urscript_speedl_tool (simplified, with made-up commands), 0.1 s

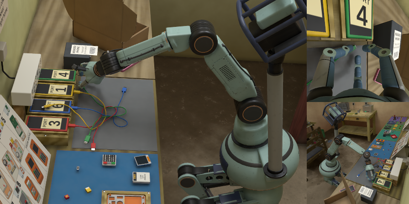R -179 1187 1672, -46 70 54, 43 -35 83, 27, tips 0 -22 147, 18 11 147, -18 11 147. Base. Camera 1227, 6 61 79, 100 -9 0

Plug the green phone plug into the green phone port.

speedl(in_tool([-0.004, 0.000, 0.002, 0.00, 0.00, 0.00]), a=5)
rq_move(207)
set_thumb([0.000, 0.000, 0.000])
set_index([0.000, 0.000, 0.000])
set_middle([0.000, 0.000, 0.000])
set_base([0.000, 0.000, 0.00])
